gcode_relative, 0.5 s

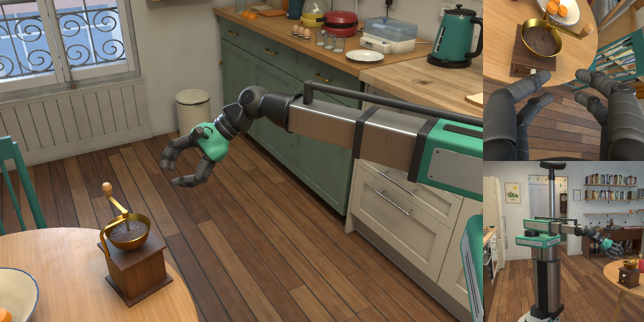R 167 824 985, -39 67 -63, 43 74 52, 31, tips 18 -24 146, 18 23 146, -18 23 146, -18 -23 146. Camera -544 415 1500, 81 28 -52, 31 -95 -2

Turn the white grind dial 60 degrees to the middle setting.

G91 G1 X-0.3 Y0.1 Z-51.2 A0.0 B0.0 C0.0 S31.2
